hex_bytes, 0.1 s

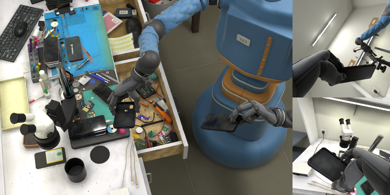R -116 1416 860, 5 90 -43, -100 5 -1, 72, tips 17 3 123, 28 92 124, 6 92 125, -14 43 56. L 268 1341 769, -90 27 -34, 39 86 -33, 3, tips 16 -36 123, 24 -55 125, 6 -56 125, -13 -42 56. Camera 1709, -2 84 54, 100 3 0

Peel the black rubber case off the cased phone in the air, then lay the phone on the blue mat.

80184B7D87BE7B482466E8008008008008008008008008008008008007D58227F583B7F17ABFFF800800800800800800800800800800800800
